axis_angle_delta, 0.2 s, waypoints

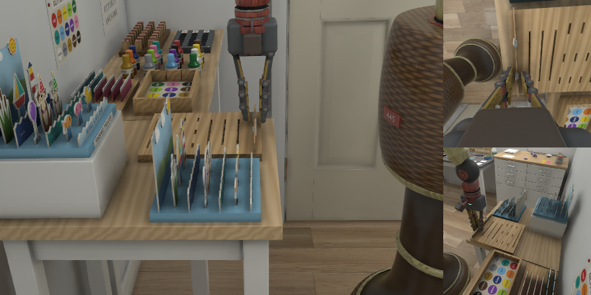R 489 -39 846, -1 0 -100, 95 -31 -1, 19. Camera 808 943 1261, -22 -87 -43, -96 26 -4

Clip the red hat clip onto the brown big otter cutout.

position: 0.0 0.0 0.0; rotation: 0.32 -0.94 0.13 0.1; gripper: 0.1
